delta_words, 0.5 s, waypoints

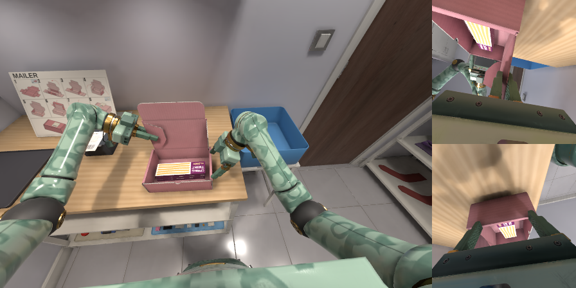R -8 462 311, -52 86 -3, 6 0 -100, 99. L -228 392 384, 87 50 6, -8 1 100, 9. Base. Head -5 49. Camera 545, 0 75 66, 100 0 0

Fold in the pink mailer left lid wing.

R left 1 down 11 tipnear 1 tipright 1 open 1 L left 49 up 13 near 11 tipaway 2 cw 1 tipleft 4 open 56 B500500500
